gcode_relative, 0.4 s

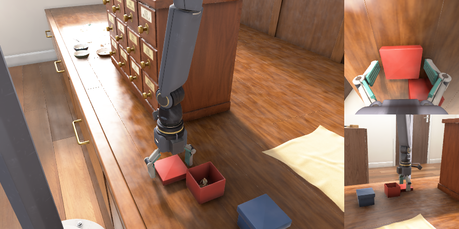R 346 148 10, 0 0 -100, 71 71 0, 96. Camera 539 -368 544, -29 79 -54, 94 34 0

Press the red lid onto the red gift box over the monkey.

G91 G1 X0.0 Y0.0 Z0.0 A0.0 B0.0 C0.0 S72.0
